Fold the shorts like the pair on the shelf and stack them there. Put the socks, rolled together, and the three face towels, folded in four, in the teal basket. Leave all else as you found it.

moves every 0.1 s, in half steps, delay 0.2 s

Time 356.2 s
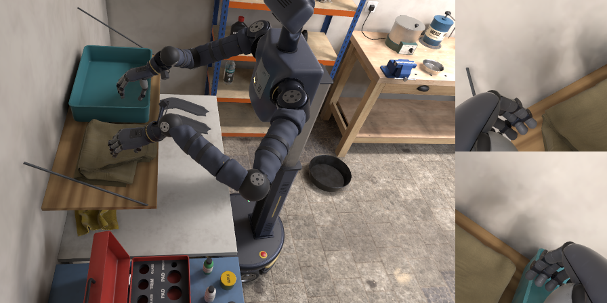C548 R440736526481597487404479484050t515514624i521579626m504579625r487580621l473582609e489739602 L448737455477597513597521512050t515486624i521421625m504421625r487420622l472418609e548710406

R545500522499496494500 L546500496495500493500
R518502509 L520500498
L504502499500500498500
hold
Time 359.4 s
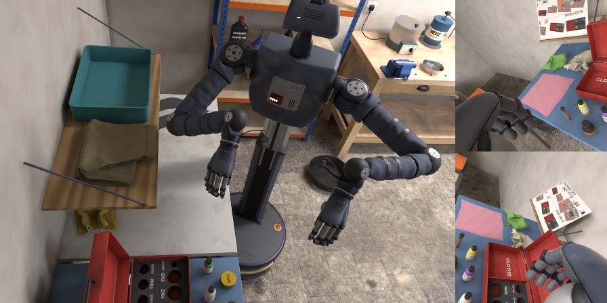C548 R529736420504598480468482407050t515514624i521579626m504579625r487580621l473582609e484741493 L600737389484598488539517591050t515486624i521421625m504421625r487420622l472418609e692707447

L496500501 B499500507
R496500501 B494500501
B483500499
R499498506500500500500 B471500500
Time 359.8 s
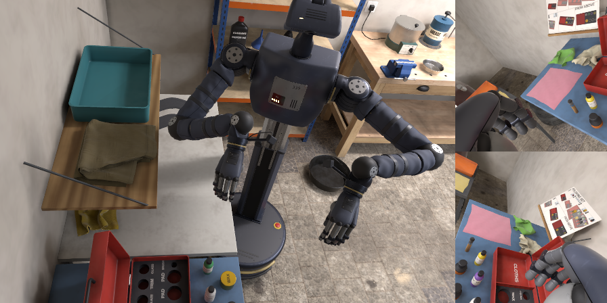C548 R533736419505598480470483406050t515514624i521579626m504579625r487580621l473582609e485741491 L605737390484598488536517592050t515486624i521421625m504421625r487420622l472418609e695707451

R504494511 B459500500
B449500501
B441500501
L501496506 B436500501
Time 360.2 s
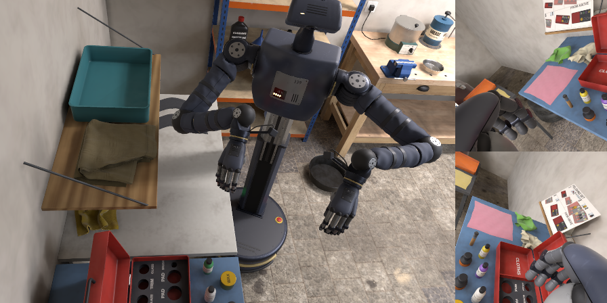C548 R537736434505598481470483406050t515514624i521579626m504579625r487580621l473582609e490741506 L609737405484598488536517592050t515486624i521421625m504421625r487420622l472418609e700707466

B435500500
B437500500
B441500500
B447500501
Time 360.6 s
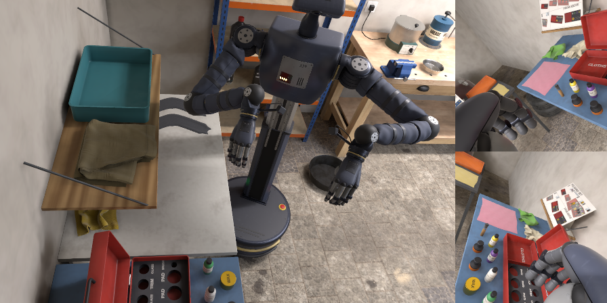C548 R546736461505598480470483406050t515514624i521579626m504579625r487580621l473582609e499741533 L618737433484598488536517592050t515486624i521421625m504421625r487420622l472418609e708707492

B456500501
B467500500
B480500500
B492500499
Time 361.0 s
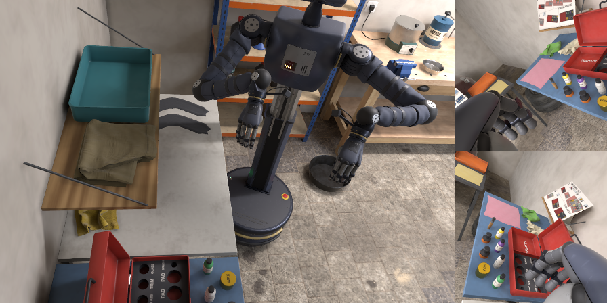C548 R552735482505598480471482406050t515514624i521579626m504579625r487580621l473582609e504741551 L625736453484598487536518592050t515486624i521421625m504421625r487420622l472418609e714707511

B499500495
B501500486
B500500477
R497498507 B499500468
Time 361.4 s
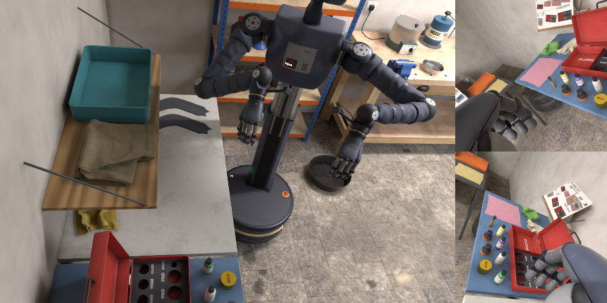C548 R550736481504598480469483406050t515514624i521579626m504579625r487580621l473582609e504741554 L622737452484598488537517591050t515486624i521421625m504421625r487420622l472418609e713707511

B499500460
L497496505 B499500452
L496500499 B499500446
R497502496 B499500439
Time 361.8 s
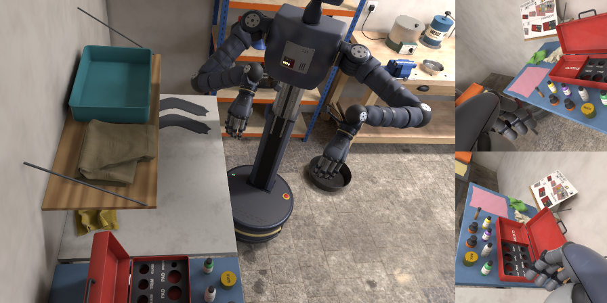C548 R537736490502598480459482411050t515514624i521579626m504579625r487580621l473582609e499741567 L605737453483598490547517586050t515486624i521421625m504421625r487420622l472418609e702707500

L498502498 B500500434
B499500428
R499498504 B499500424
L499498504 B499500421
